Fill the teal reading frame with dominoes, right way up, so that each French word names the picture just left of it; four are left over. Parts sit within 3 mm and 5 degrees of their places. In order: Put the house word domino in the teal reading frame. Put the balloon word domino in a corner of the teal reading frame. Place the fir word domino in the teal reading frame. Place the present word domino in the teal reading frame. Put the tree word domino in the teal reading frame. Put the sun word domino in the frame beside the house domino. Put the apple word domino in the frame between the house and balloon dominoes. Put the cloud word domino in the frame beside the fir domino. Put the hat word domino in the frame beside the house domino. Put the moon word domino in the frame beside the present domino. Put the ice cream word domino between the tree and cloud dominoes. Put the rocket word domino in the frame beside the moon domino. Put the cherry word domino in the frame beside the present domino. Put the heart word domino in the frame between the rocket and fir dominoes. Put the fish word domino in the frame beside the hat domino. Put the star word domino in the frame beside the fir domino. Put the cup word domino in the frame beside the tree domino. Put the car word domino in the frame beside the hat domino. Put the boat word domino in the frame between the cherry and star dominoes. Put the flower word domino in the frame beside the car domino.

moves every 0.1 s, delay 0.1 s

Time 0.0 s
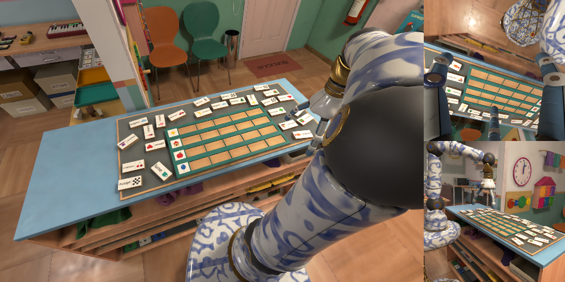C552 R577608342500600500402500482142t500418647i571541647m429541647e538532273

hold
B501504502
B504513506
B509526512
B513539517
B515549522
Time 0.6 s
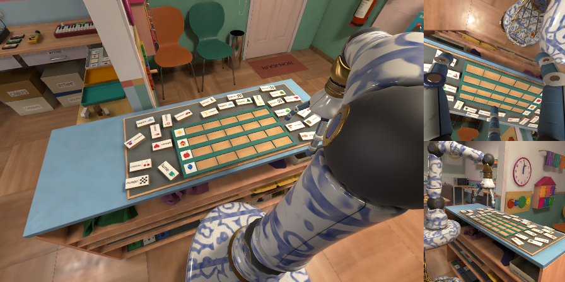C552 R577608342500600500402500482142t500418647i571541647m429541647e537533273

B517556525
B518559527
B519560527
B517556525
B516550522
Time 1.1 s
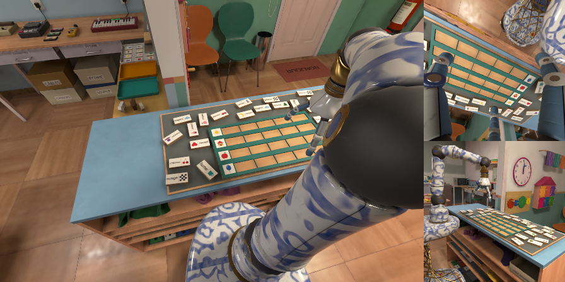C552 R577608342501600500402501482142t500418647i571541647m429541647e538532272

B513541519
B510531514
B505518508
hold
hold
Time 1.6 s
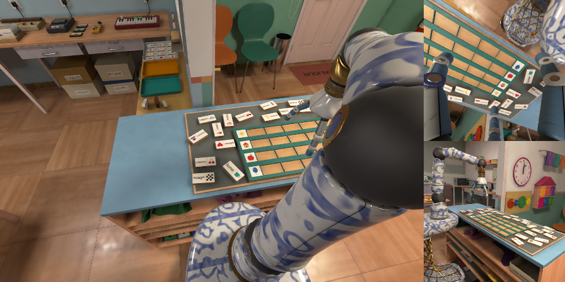C552 R577608342501600500402501482142t500418647i571541647m429541647e538532273

hold
hold
hold
hold
hold
R498500501t500502500i498499500m502499500
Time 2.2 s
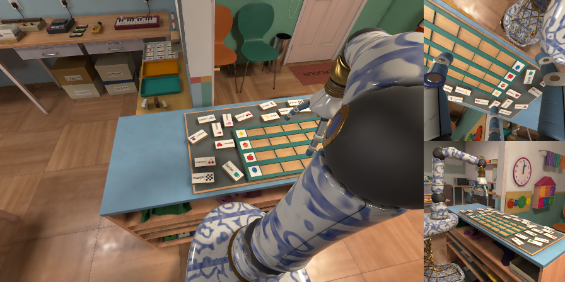C552 R577608342500600500402500482142t500418647i571541647m429541647e538532273

R497501501t500508500i493496500m507496500
Rt500512500i490494500m510494500
Rt500511500i491495500m509495500
Rt500508500i491495500m509495500
Rt500506500i491495500m509495500
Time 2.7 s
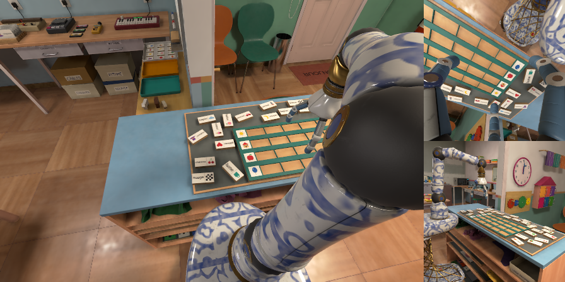C552 R577608343500600500402500482122t500431647i560534647m440535647e538532273

Rt500505500i491495500m509495500
R498500503500501500500t500505500i491495500m509495500
R494501508500503499500t500507500i491495500m509495500
R487502517500507497500t500508500i491495500m509494500
R479504526500510496500t500508500i492495500m508495500
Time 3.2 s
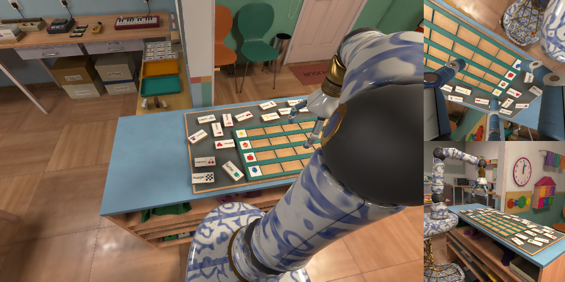C552 R575608345502600500401502485095t500441647i546527647m454527647e537533275

R470507533500513496500t500508500i496498500m504498500
R461511539502517496500t500508500i497498500m503499500
R451514542503519496500t500498499i497498499m503498499
R442518543503521497500t500510498i483490496m517490496e486507530
R434523541504522499500t500504500i500500499m500500499e486509531
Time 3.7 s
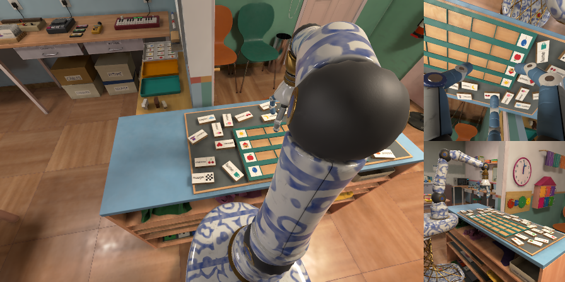C552 R555614365510600500401510514078t500449647i539522646m461522646e530535289

R428528536504523501500t500512499i491495498m509495498e483510530
R422530530504523502500t500499501i508505502m492505502e481512530
R420532522503523503500e481513528
R423532514503522505500e482514524
R427530507502521506500e484513521
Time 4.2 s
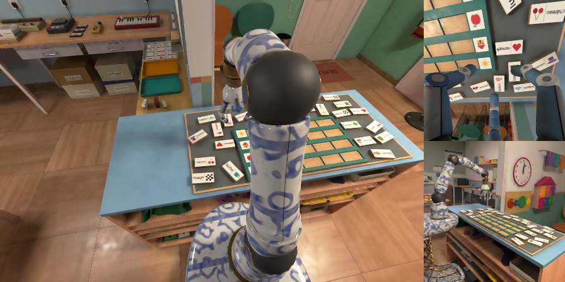C552 R516629381509600501416507554072t500455647i538522647m462522647e520542305

R435526502501519506500e486513518
R446522499500516505500e488511515
R458516496499512505500e491509511
R471511496499508504500e494505507
R485505498500504502500e498503503
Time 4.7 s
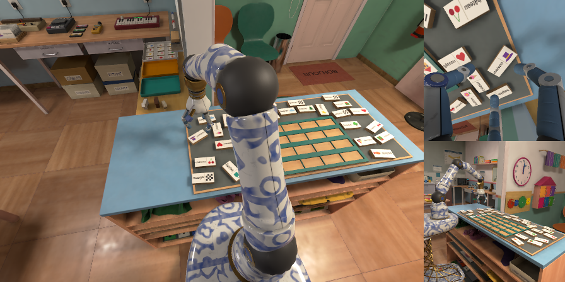C552 R486641381501600500435501576075t500454647i539523647m461523647e513547312

Re500500501
hold
hold
hold
R499507503500500501500
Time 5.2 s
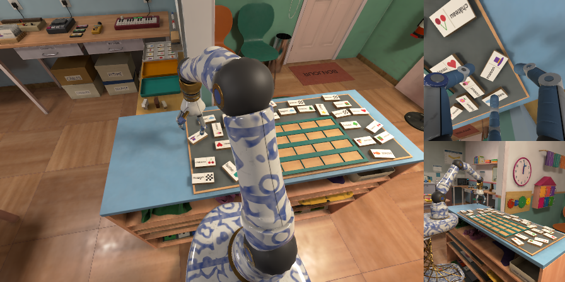C552 R484642381500600500437500577075t500454647i539523647m461523647e513548312

R498515506
R496521508
R496522508
R497518507
R498512505
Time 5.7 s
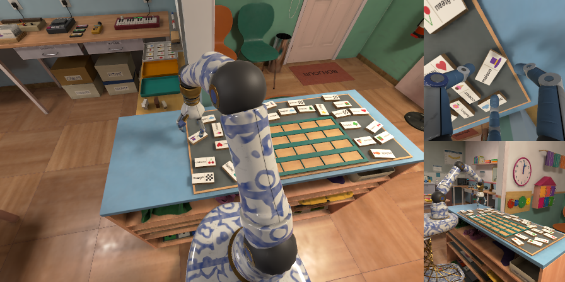C552 R482651385500600500437500577075t500454647i539523647m461523647e511552318

R499506503
hold
hold
hold
R501501499
R502503499
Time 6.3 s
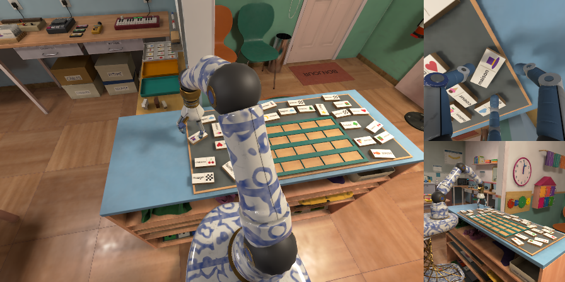C552 R482653386500600500437500577075t500454647i539523647m461523647e511553319

R502504500
R502505500
R502505500
R503505500500499500500
R502505500
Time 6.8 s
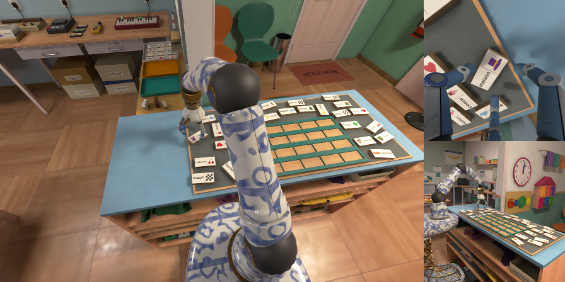C552 R483656386500600500436500577075t500454647i539523647m461523647e511554320

R502505499
R501505499
R501505500
R500506500
R500505500
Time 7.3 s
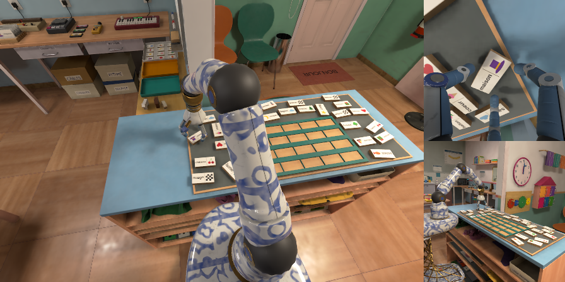C552 R484659385500600500436500577075t500454647i539523647m461523647e511555321

R500504500
R500503500
R500503500
R500503500
hold
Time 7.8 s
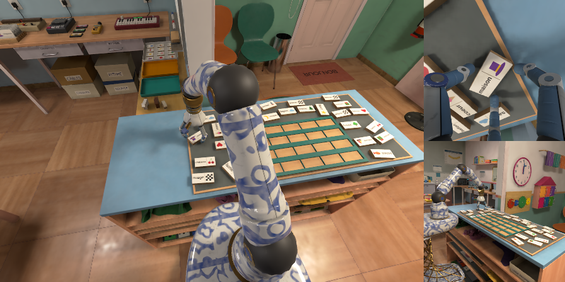C552 R484661385500600500436500577075t500454647i539523647m461523647e511555322

R500502500
R500502500
R500502500
R500502500
R500503500
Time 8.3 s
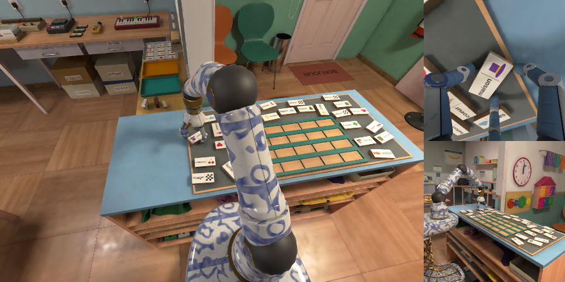C552 R483662385500600500436500577075t500454647i539523647m461523647e510556322

R500500500
hold
Rm499500500
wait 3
R501498500
R501496500
R500496500500500499500
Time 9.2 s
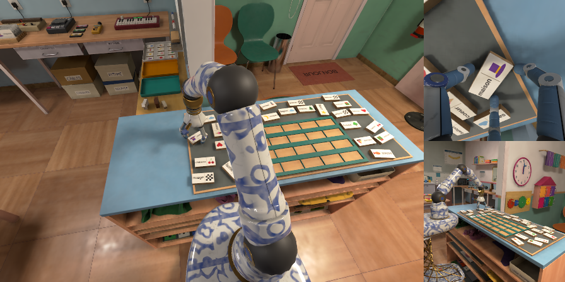C552 R484662385500600500436500577076t500454647i539523647m460523647e511555322

hold
hold
hold
Rt500506500i495497500m505497500
Rt500512500i490494500m510495500
Rt500512500i489494500m511494500
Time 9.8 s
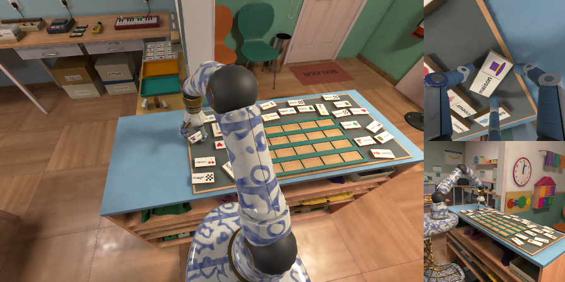C552 R484661385501600500436500577070t500457647i537522647m462522647e510555322

Rt500513500i489493500m511494500
Rt500502499i499498499m501499499
Rt500506497i495495497m504496498
Rt500511496i491492495m508492496
Rt500514496i488491495m511491496
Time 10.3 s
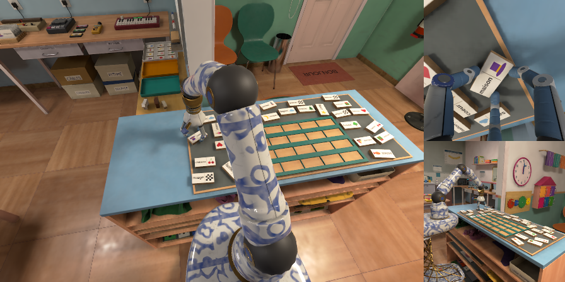C552 R484661385501600500436500577054t500464647i529518646m471519646e510555322

Ri490491496
Rt500513496i491492497m509492497
R500498500i495492498m505492497
R500495500
R500490500i498491499m502492499
